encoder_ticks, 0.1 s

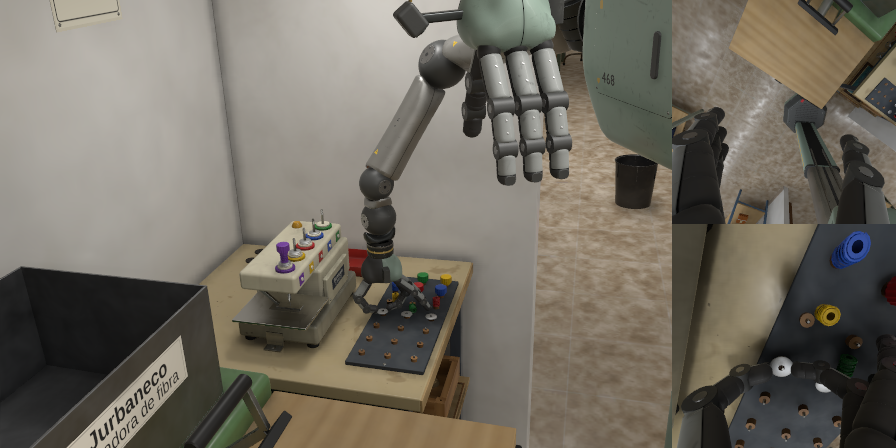R joints 61 58 -119 73 -34 -1 -72, 401 -492 8, 0 0 -100, -100 -1 0, 18, tips 0 -21 129, 23 99 132, 0 15 130, -23 99 132. L joints -17 140 38 112 -78 47 -128, 443 300 624, 0 0 -100, 0 -100 0, 126, tips 0 76 145, 23 -74 147, 0 -74 147, -23 -74 147. Torso joints 923. Base. Camera 678 895 803, -12 -92 -37, -99 16 -7
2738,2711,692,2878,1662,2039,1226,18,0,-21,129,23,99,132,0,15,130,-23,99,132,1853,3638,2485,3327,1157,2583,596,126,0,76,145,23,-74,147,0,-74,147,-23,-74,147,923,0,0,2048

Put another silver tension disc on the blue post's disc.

2739,2712,692,2880,1661,2038,1226,3,0,-17,127,23,93,137,0,8,127,-23,93,137,1853,3638,2485,3327,1157,2583,596,126,0,76,145,23,-74,147,0,-74,147,-23,-74,147,923,0,0,2048
